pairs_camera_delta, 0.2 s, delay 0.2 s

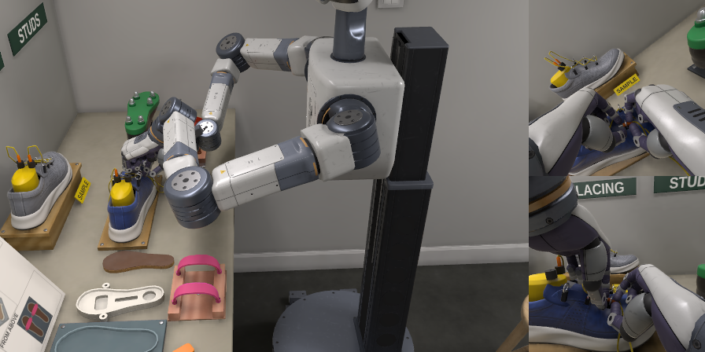R -342 -5 1473, -49 85 -20, -86 -51 -3, 0, tips 18 35 106, 20 51 108, 6 44 65, -10 42 58, -21 41 52. L -333 -10 1447, -10 80 59, 100 8 5, 3, tips 15 -34 124, 16 -60 125, 7 -43 74, -10 -40 66, -21 -39 60. Base. Camera 870, -1 -84 -54

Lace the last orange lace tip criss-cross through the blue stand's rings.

R: position x=+0 y=+0 z=+0 grip=+1 thumb thumb_x=+0 thumb_y=+3 thumb_z=-2 index index_x=+1 index_y=-5 index_z=-4 middle middle_x=+0 middle_y=+0 middle_z=+0 ring ring_x=+0 ring_y=+0 ring_z=+0 little little_x=+0 little_y=+0 little_z=+0 | L: position x=+0 y=-2 z=+1 grip=-3 thumb thumb_x=+0 thumb_y=-6 thumb_z=+0 index index_x=+1 index_y=+7 index_z=+0 middle middle_x=+0 middle_y=+0 middle_z=+0 ring ring_x=+0 ring_y=+0 ring_z=+0 little little_x=+0 little_y=+0 little_z=+0
